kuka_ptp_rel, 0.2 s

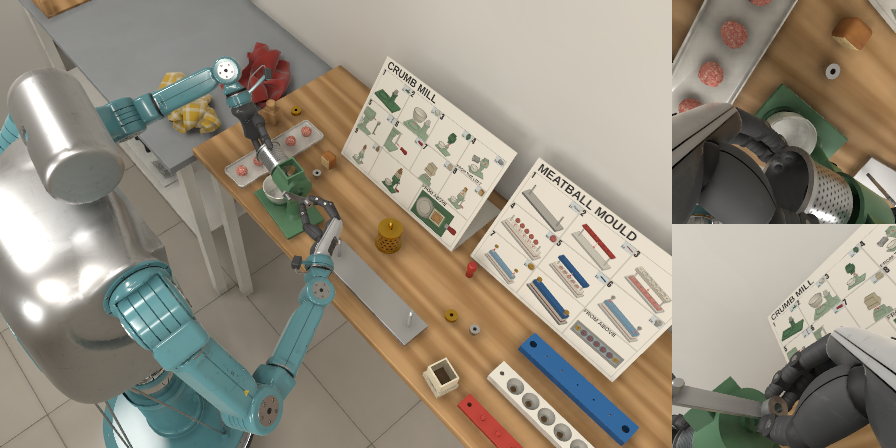R joints 12 30 -27 98 139 -19 -28, 488 -82 1001, 14 99 0, 97 -13 19, 12, tips 16 32 124, 24 59 125, 7 60 125. L joints 50 25 -30 76 84 -95 107, 511 103 1006, -19 -97 -14, -5 -13 99, 53, tips 15 -13 124, 24 -80 125, 6 -80 125. Torso joints 358. Base. Camera -13 -752 2150, 37 42 -83, 76 -65 1

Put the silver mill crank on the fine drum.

R: PTP_REL {A1 0.05, A2 -0.15, A3 -0.15, A4 -0.02, A5 -0.10, A6 0.15, A7 -0.04}
R: GRIP(0.0)
L: PTP_REL {A1 0.01, A2 0.00, A3 0.01, A4 -0.06, A5 0.01, A6 -0.01, A7 -0.05}
L: GRIP(37.7)
